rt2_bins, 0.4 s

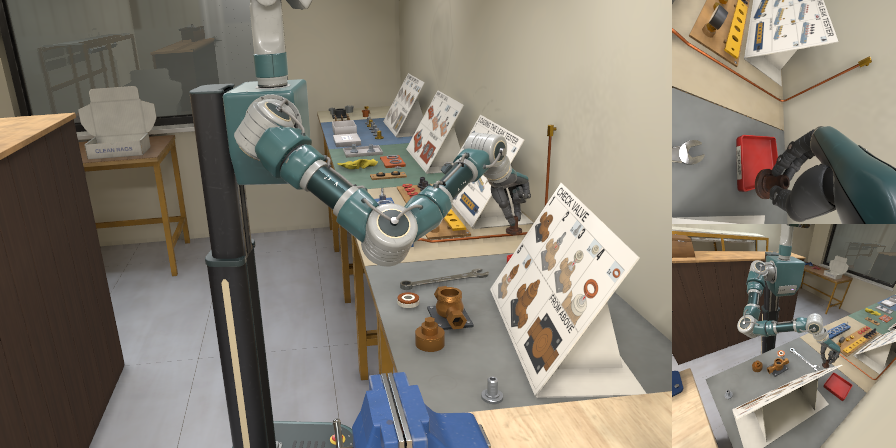R 601 7 167, 29 -10 -95, 33 94 0, 10, tips 15 34 124, 23 57 125, 6 60 125, -10 42 56, -22 42 51. Base. Camera 365 -1406 684, -12 93 -34, 99 11 -6

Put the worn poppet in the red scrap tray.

0 172 178 112 128 129 103 255 128 128 128 128 128 128 128 128 128 128 128 128 128 128 128 128 128 128
